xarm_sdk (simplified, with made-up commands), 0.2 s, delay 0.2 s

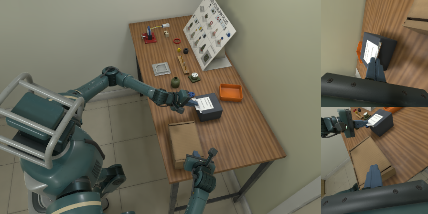R 526 -96 926, 24 75 -62, 86 -46 -22, 0. L 645 172 890, 85 -8 -53, -52 5 -85, 0. Base. Camera 239 -480 1867, 19 57 -80, 95 -32 0
right.set_servo_cartesian([525.9, -95.9, 926.5, -160.0, -49.1, 46.3])
right.set_gripper_position(0)
left.set_servo_cartesian([644.9, 172.2, 890.5, -121.8, 0.0, -95.3])
left.set_gripper_position(1)
base.move(0.0, 0.0, 0.0)

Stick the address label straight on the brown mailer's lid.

right.set_servo_cartesian([515.1, -94.2, 933.6, -166.3, -49.7, 49.5])
left.set_servo_cartesian([644.6, 171.3, 931.5, -121.7, 0.0, -95.3])
left.set_gripper_position(3)
base.move(0.1, 0.1, 0.0)
